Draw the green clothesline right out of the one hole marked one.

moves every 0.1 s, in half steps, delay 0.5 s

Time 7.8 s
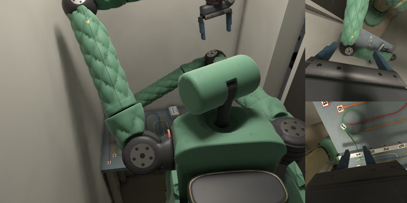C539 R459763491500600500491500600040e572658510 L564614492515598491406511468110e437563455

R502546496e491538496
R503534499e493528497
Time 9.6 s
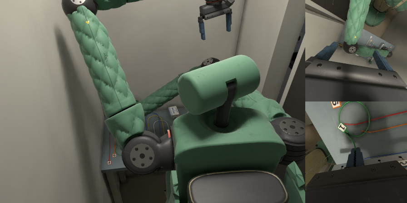C539 R459781490500600500490500599003e569668510 L564614492515598491406511468110e437563455

R478440499499488502500
R481436498497476503500
R480430500496468505500
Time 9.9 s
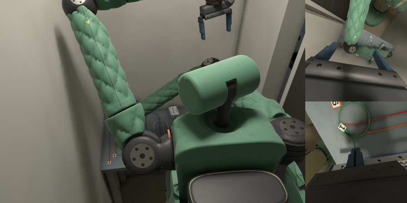C539 R458780490500600499490500599003e569668509 L564614492515598491406511468110e437563455

R481428503496466505500
R482426505496466505500
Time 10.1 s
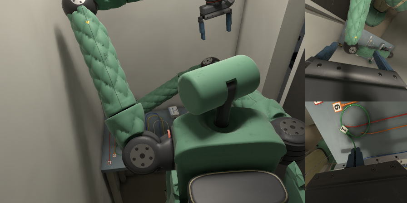C539 R456777490500600499490501599003e568667509 L563614492515598491406511468110e437563455

R480426506496464505500
R478428510498464505500
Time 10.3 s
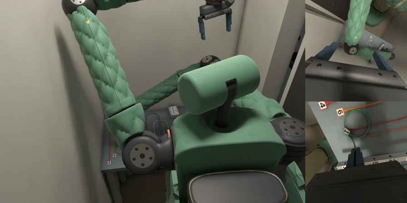C539 R454771491500600499487501599003e567664509 L563614492515598491406511468110e437563455

R478428515497466507500
R478430515497466507500
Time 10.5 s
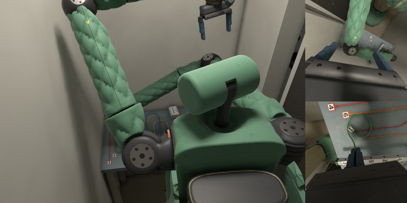C539 R451764491498600497475502597003e568661509 L563614492515598491406511468110e438563455

R478428516497464507500
R479434517498466505500
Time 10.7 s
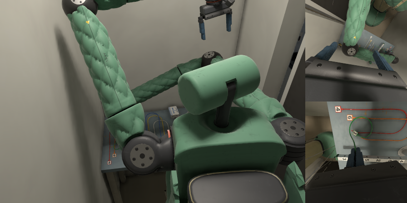C539 R449757491497600496463503593003e568658509 L564614492515598491406511468110e438563455

R482438516498470505500
R482446512499474506500
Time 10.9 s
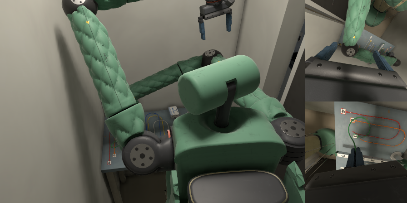C539 R447749492496600494451503587003e568656509 L564614492515598491406511468110e437563455

R487458510499480506500
R490468507498484504500
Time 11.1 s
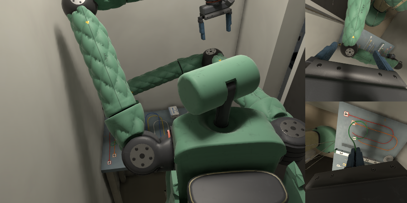C539 R444742494494599492440503580003e569655509 L563614492515598491406511468110e437563455

R496476505499490502500
R497486501
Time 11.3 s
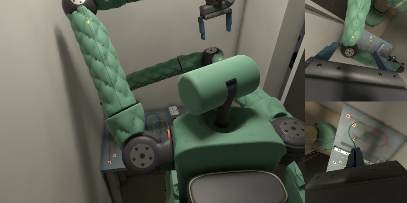C539 R442735496493599490430502572003e568653509 L564614492515598491406511468110e437563455

hold
hold
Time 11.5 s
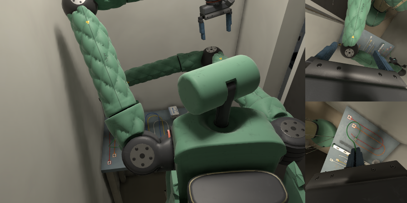C539 R440730498492599488423501564003e568652509 L563614492515598491406511468110e437563455

hold
R503496497
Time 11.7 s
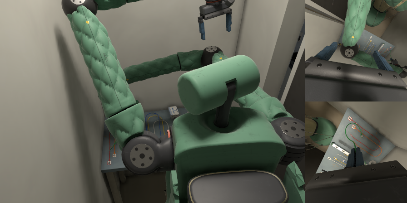C539 R438726499491599487420501559003e568652509 L563614492515598491406511468110e437563455

hold
R503496497
